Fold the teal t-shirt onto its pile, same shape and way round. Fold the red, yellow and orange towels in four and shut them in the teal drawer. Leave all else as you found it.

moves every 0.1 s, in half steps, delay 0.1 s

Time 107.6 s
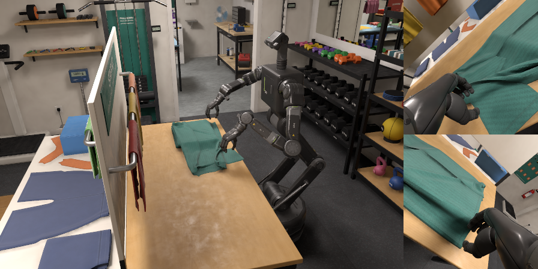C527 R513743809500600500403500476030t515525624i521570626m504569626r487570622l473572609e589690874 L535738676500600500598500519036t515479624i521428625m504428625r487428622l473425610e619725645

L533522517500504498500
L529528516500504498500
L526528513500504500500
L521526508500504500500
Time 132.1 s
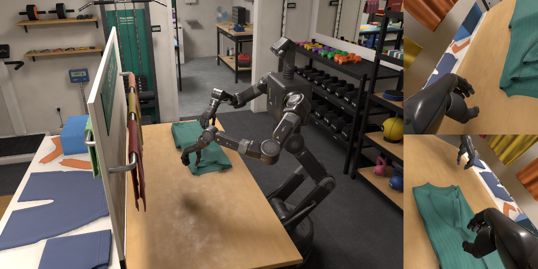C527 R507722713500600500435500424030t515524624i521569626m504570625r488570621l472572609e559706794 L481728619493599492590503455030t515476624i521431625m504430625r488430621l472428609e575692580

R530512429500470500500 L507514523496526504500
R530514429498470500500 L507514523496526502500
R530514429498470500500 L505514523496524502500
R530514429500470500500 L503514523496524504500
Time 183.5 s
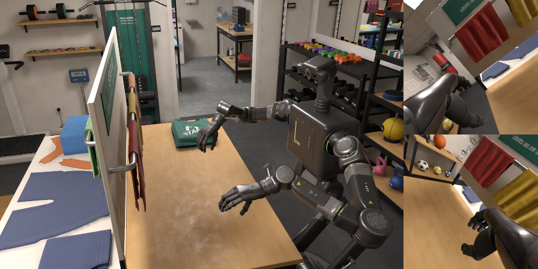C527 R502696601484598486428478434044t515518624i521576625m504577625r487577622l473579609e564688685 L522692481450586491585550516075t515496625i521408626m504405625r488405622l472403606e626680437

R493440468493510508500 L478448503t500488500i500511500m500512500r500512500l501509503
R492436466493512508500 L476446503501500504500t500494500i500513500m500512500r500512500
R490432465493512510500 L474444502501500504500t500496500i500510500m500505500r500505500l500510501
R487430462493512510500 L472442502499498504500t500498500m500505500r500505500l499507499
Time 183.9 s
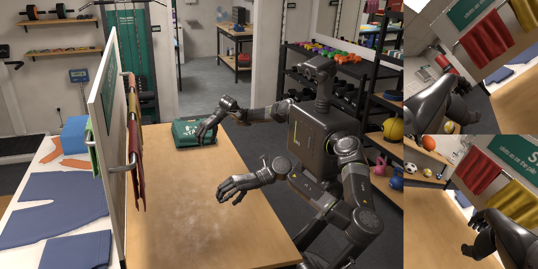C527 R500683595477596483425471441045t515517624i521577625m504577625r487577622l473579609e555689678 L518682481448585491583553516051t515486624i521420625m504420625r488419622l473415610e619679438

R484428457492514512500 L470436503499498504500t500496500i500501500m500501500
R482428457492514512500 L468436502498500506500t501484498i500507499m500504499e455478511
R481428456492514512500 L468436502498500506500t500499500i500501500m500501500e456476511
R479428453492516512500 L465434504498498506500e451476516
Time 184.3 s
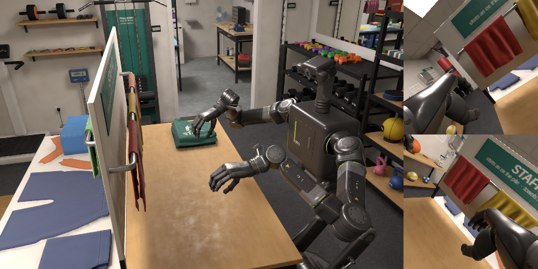C527 R496668586467592480422462450045t515517624i521577625m504577625r487577622l473579609e543686667 L511669482446583489582555516037t516477624i521426625m504423625r488422622l472421609e610676440

R478428451492516512500 L463432503500498506500
R476430450493514510500 L461434502i500498500
R472430449494512511500 L460432502499500504500
R468432448497510510500 L458434501499498504500t500501500
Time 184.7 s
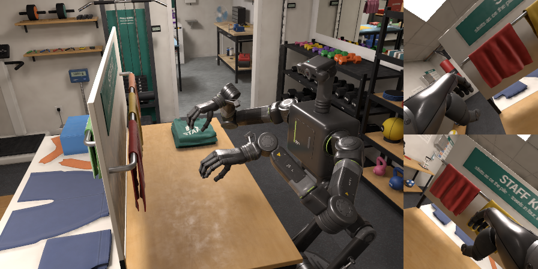C527 R490653575458588480421453461045t515517624i521577625m504577625r487577622l473579609e533679652 L502655482444582489580558517045t515482624i521424625m504423625r488423622l472421609e600671444

R465434447498508508500 L458434501499498504500
R462436448498508508500 L458436501
R460438447498508508500 L455436502
R456440448498508508500 L453438502499498504500
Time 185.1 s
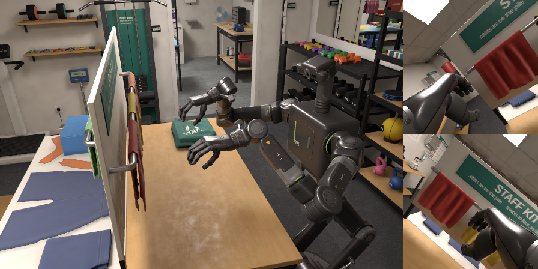C527 R482640564452586481421449467045t515517624i521577625m504577625r487577622l473579609e526669637 L492642482443581488579559517045t515483624i521423625m504423625r488423622l472421609e589664449

R453442449496508507500 L454442500
R453446449496508507500 L454446498
R453450451498508508500 L456446499e469458530
R452452453498508508500 L456448500499498504500e471460533
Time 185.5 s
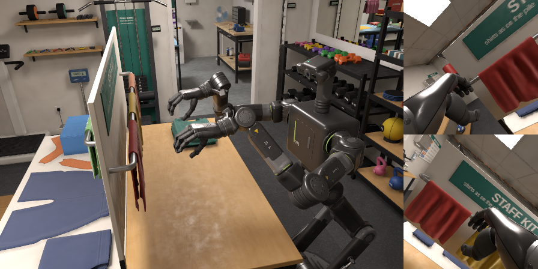C527 R471628552448584482421445473045t515517624i521577625m504577625r487577622l473579609e524659624 L482630481442580487578560517046t515483624i521423625m504423625r488423622l472421609e581657456

R453456456498508508500 L458452499e473464533
R455460458498506508500 L460456500e474466534
R456464461498506506500 L462458500
R457468463496506505500 L464464501
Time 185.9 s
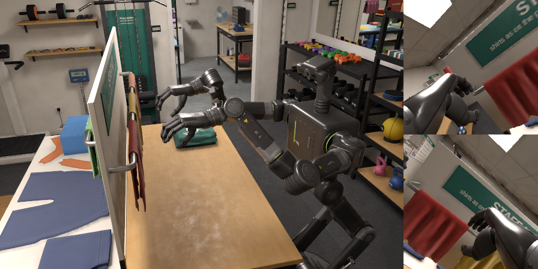C527 R461620543444581485422442477045t515517624i521577625m504577625r487577622l473579609e525649612 L472621480441580486578560518046t515483624i521423625m504423625r488423622l472421609e575648463

R460470466496504505500 L468466500499498502500
R465476472498504506500 L471470499
R469480478498504506500 L475472500
R483488486 L485482501
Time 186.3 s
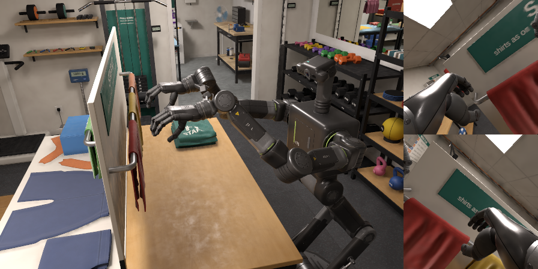C527 R452614535441580486423439481045t515517624i521577625m504577625r487577622l473579609e528642602 L465615480441580486578561518046t515483624i521423625m504423625r488423622l472421609e571641470

R495494496
L503498503499500502500
hold
hold
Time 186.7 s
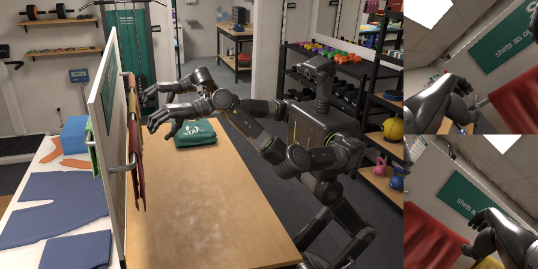C527 R451613534440579486423438481045t515517624i521577625m504577625r487577622l473579609e529639599 L463613480441579486577561518046t515483624i521423625m504423625r488423622l472421609e570639472

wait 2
R502498507 L503496503
hold
L503496505
hold
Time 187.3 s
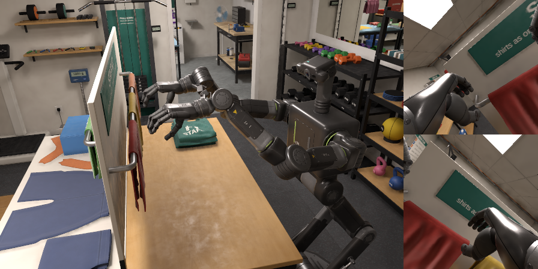C527 R450613534440579486423438481045t515517624i521577625m504577625r487577622l473579609e529640600 L464613480440579486577561518046t515483624i521423625m504423625r488423622l472421609e570639472

L503498503
hold
R499500504t500496500i500504500m500504500r500503500l500504500 L499500504t500504500i500497500m500497500r500497500l500496500
R494506506 L492506506
R487512508500502500500i500503500m500503500r500503500 L484512510t500503500
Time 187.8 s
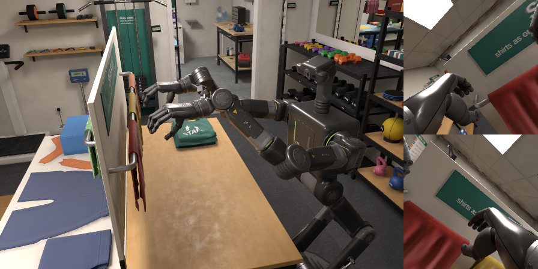C527 R450613534440579486424438481046t515517624i521577625m504577625r487578622l473580609e529640600 L463613480440579486577561518047t515484624i521422625m504422625r488422622l472420609e569640473

R480516508 L479516512
R478516510 L475518513500502500500
R475520511500502500500 L472518514
R475520511 L472520514
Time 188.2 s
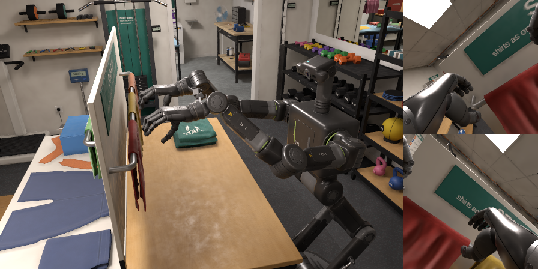C527 R446617536440579486423439482052t515513624i521580625m504580625r487581622l473583609e529641600 L459617482440579486577561518052t515486624i521420625m504420625r488420622l472417609e568640475

R475522511 L472520514499502502500
R475520511500502500500 L472520514
R477518512 L473518512
R482516509 L477516512
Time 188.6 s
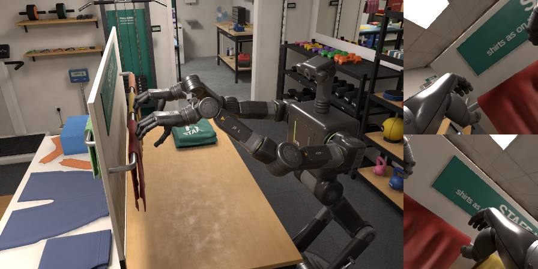C527 R440622538440579487423439483052t515513624i521580625m504580625r487581622l473583609e528643600 L452622485440579487577561517052t515487624i521420625m504420625r488420622l472417609e565641480

R485512508 L482512509500502500500
R490508505 L489508507
hold
hold
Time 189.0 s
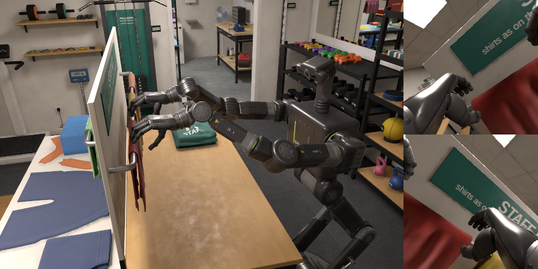C527 R436625539440579488423439483052t515513624i521580625m504580625r487581622l473583609e528644600 L447625486440579488578561516052t515487624i521420625m504420625r488420622l472417609e563641485

hold
L504498501
hold
hold
R504498501
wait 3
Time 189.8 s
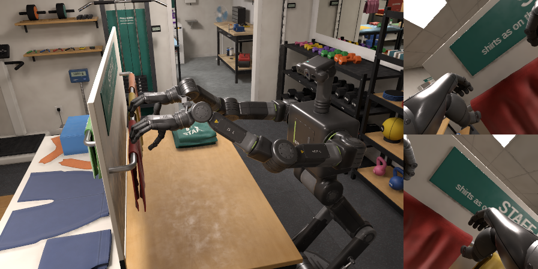C527 R436625539440579487423439483052t515513624i521580625m504580625r487581622l473583609e528644600 L447625486440579488577561516052t515487624i521420625m504420625r488420622l472417609e563641485

R497502501 L497502501
R494508500 L494508500
R490514499 L490514499
R485518500 L486518498
R485518500 L485518500
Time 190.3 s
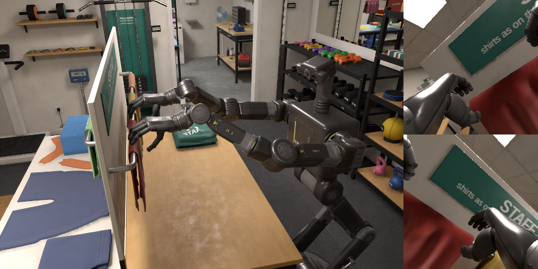C527 R435627539440579488423439483052t515513624i521580625m504580625r487581622l473583609e528644599 L446627486440579488577561516052t515487624i521420625m504420625r488420622l472417609e562641486

R485518500 L487518500
R490516499 L490514499
R492512499 L492512499
L497504501
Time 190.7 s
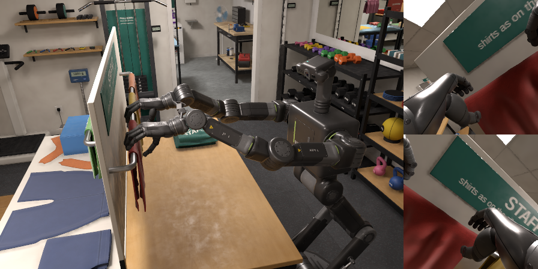C527 R431631538440579487423439483052t515513624i521580625m504580625r487581622l473583609e529645598 L442631485440579488577561516052t515487624i521420625m504420625r488420622l472417609e561641489

L502500501
R504496501
hold
hold
hold
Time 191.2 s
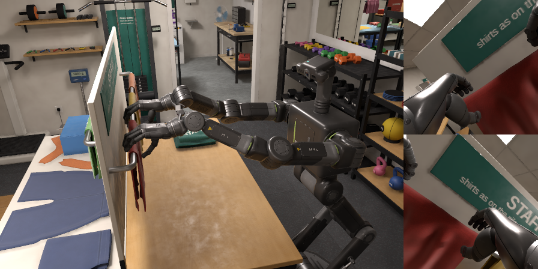C527 R430632538440579488423439483052t515513624i521580625m504580625r487581622l473583609e529645597 L441632485440579488577561516052t515487624i521420625m504420625r488420622l472417609e561641490

hold
L506498502
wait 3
Rt500504500i500497500m500497500r500497500l500498500 Lt500496500i500503500m500503500r500503500l500503500
Rt500506500i500495500m500495500r500495500l500496500 Lt500494500i500505500m500505500r500505500l500506500
Rr500495500
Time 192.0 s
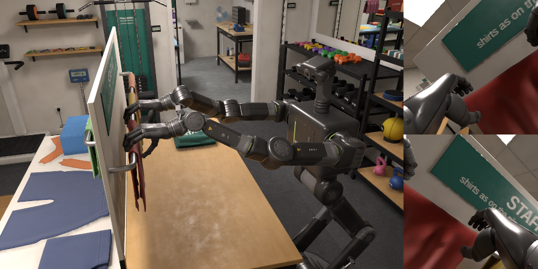C527 R430632538440579487423439483051t515514624i521580625m504580625r487580622l473583609e529645597 L441632485440579488577561516051t515486624i521421625m504420625r488420622l472418609e561641490

Rt500504500i500495500m500495500r500495500l500496500 Lt500495500i500505500m500505500r500505500l500506500
Rt500504500i500495500m500495500r500495500l500496500 Lt500496500i500505500m500505500r500505500l500506500
Rr500495500l500496500 Lt500496500i500505500m500505500r500505500l500506500
Rt500504500i500496500m500495500r500495500l500496500 Lt500496500i500505500m500505500r500505500l500505500
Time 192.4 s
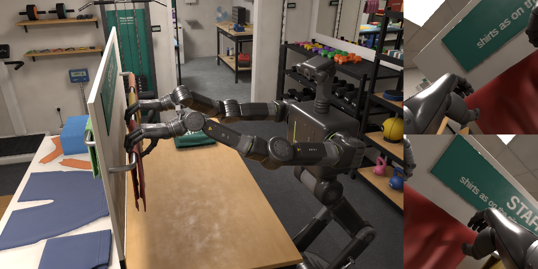C527 R430632538440579487423439483039t515520624i521573625m504573625r487574622l473577609e529645597 L441632485440579488577561516038t515480624i521427625m504427625r488427622l472426609e561641490

Rt500504500i500496500m500495500r500495500l500496500 Lt500496500i500505500m500505500r500505500l500505500
Rt500504500i500496500r500495500l500496500 Lt500496500i500505500m500505500r500505500l500505500
Rt500504500i500495500m500495500r500495500l500496500 Lt500495500i500505500m500505500r500505500l501505500
Rt500504500i500495500m500495500r500495500l500495500 Lt500495500i500506500m500506500r500505500l501505500
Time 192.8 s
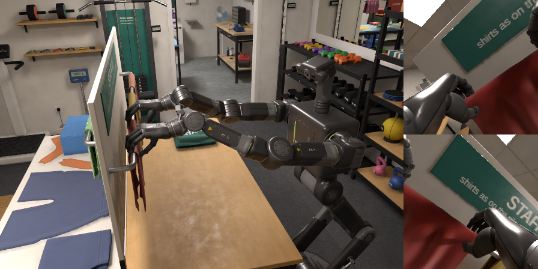C527 R430632538440579487423439483030t515524624i521569625m504569625r487568622l473572609e529645597 L441632485440579488577561516029t515475624i521432626m504431626r488433622l472432609e561641490

Rt500504500i500495500m500494500r500494500l500495500 Lt500495500i500507500m500506500r500505500l500505500
Rt500504500i500494500m500494500r500494500l500495500 Lt500495500i500508499m500507499r500506500l500505500
Rt500505500i500493499m500493499r500493499l500495500 Lt500495500i500504499m500503499r500506499l500505500
Rt500505500i500492499m500498499r500492499l500494500 Lt500494500r500507499l500505500
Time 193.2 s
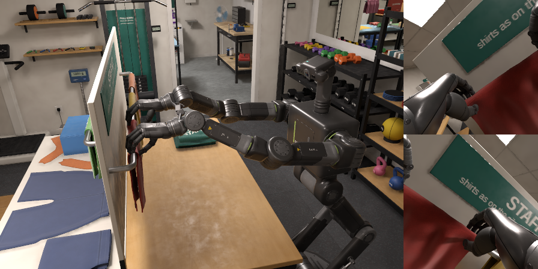C527 R430632538440579487423438483024t515528625i521567626m504567627r487565623l472567609e529645597 L441632485440579488577562516023t515471625i521434627m504434627r488436623l472438609e561641490

Rt500506500i500496499r501497499l500494500 Lt500492499r500508499l500505500
Rt500507499l500494500 Lt500495499i500505499m500504499r500503499l500499500
Rt500507498i499493498m501495498r501495498l500497500 Lt501490497i500508498m500506498r500504498l500499500
Rt501511497i499490498m501493498r500495498 L504504499t501486496i500510498m500507498r501506498
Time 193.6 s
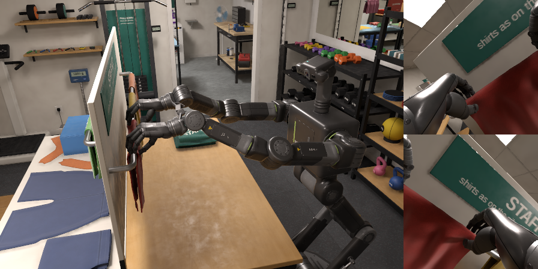C527 R430631538440579487423438483023t515529625i522567627m504567626r487565623l472559610e529645597 L441631485440579487577562516022t515470626i521434626m504433627r487438623l472443609e561641490

Rt501514496i499488497m500492498 Lt501485495i500511497r501505498
hold
hold
Lr500503499
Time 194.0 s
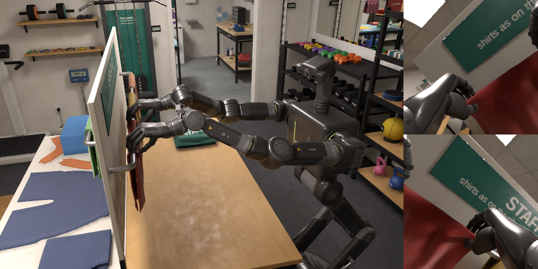C527 R430631538440579487423438483020t514531625i521566626m504566626r487564623l472558609e529645597 L441631485439579487577562516019t515469625i522436626m504434626r488438622l472442609e561641490

hold
Lm500506498
Lr500502499
Rl500499500 Lr500502499
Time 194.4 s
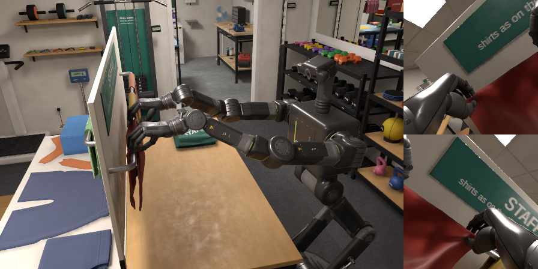C527 R431631538439578487423438483014t514535624i521563626m504563626r487561622l472558609e529645597 L442631486439578487577562516010t515461622i522438626m504436626r487440622l472442609e561641490

Rm501495498
hold
hold
Ri500492498
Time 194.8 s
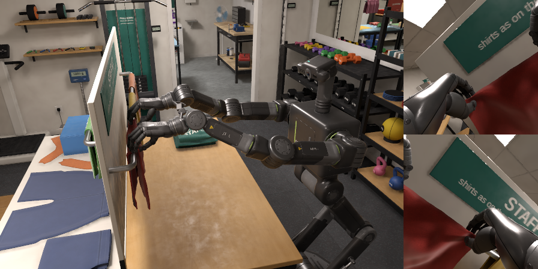C527 R431630538439578487423438483012t515536624i521562626m504562625r487560621l472557609e529644597 L442631486439578488577562516010t515461622i522438626m504436626r487441621l472442609e561641491

hold
hold
hold
hold
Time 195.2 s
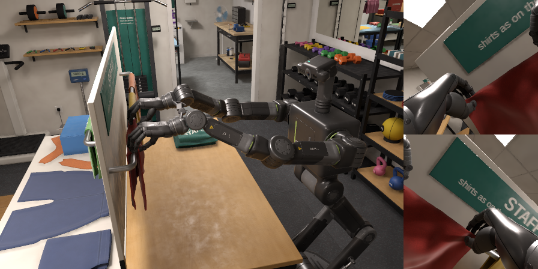C527 R431630538439578487423438483012t515536624i521562626m504562625r487560621l472557609e529644597 L442631486439578487577562516010t515461622i522438626m504436626r487441621l472442609e561641491

hold
hold
hold
hold
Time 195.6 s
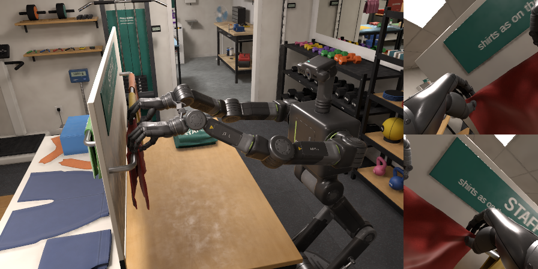C527 R431630538439578487423438483011t515536624i521562626m504562625r487560621l472557609e529644597 L442631486439578487577562516010t515461622i522438626m504436626r487441621l472442609e561641491

hold
hold
hold
hold
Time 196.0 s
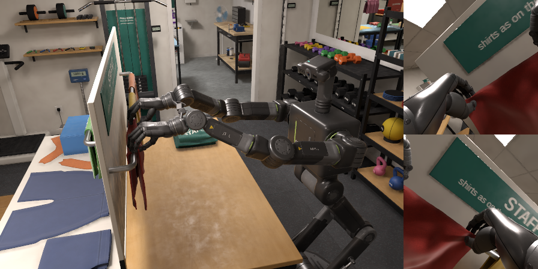C527 R431630538439578487423438483011t515536624i521562626m504562625r487560621l472557609e529644597 L442631486439578487577562516010t515461622i522438626m504436626r487441621l472442609e561641491

hold
hold
hold
hold
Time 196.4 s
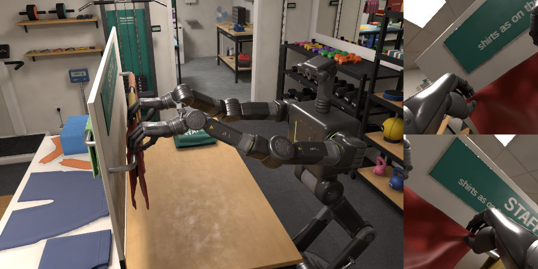C527 R431630538439578487423438483011t515536624i521562626m504562625r487560621l472557609e529644597 L442631486439578488577562516010t515461622i522438626m504436626r487441621l472442609e561641491

hold
hold
hold
hold
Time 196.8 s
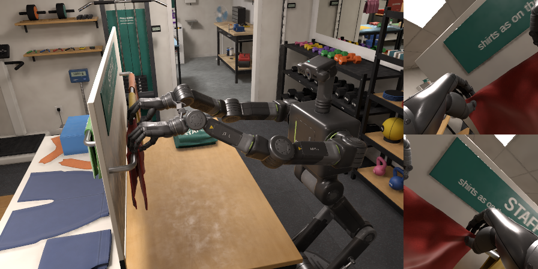C527 R431630538439578487423438483011t515536624i521562626m504562625r487560621l472557609e529644597 L442631486439578488577562516010t515461622i522438626m504436626r487441621l472442609e561641491

R498510499 L498508499
R500508500 L500506500
R500506500 L502504501
R502504501t501508498 L504502499
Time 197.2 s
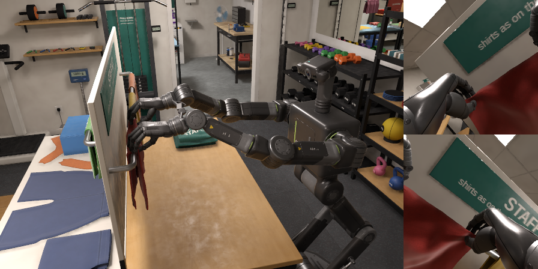C527 R431630538439579487423438483010t515537623i521561626m504562625r487560621l472557609e529644597 L442631486439579487577562516009t515461622i522438625m504436626r487441621l472442609e561641490

R504502501 L504500499
R504502501i499493498 L506500500
R506500502m500496499 L508498501
R505498504r500499500l500499500 L508496501t501495499
